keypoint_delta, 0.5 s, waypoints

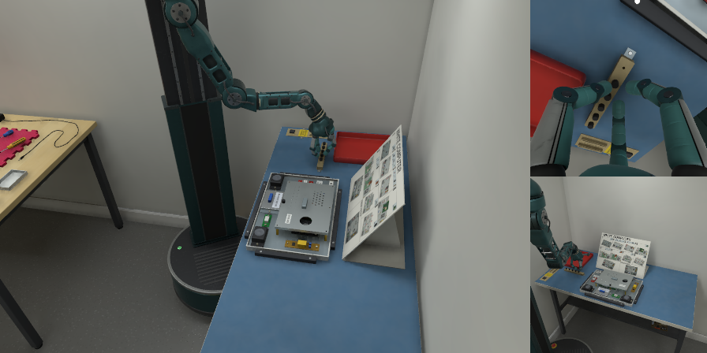R 178 979 1403, 0 100 -1, -97 0 25, 22, tips 0 -19 152, 17 10 152, -17 10 152. Base. Camera 1043, -3 62 79, 100 5 0

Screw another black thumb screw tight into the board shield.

R503518506508500502498500501i500500500m500500500 B500500500
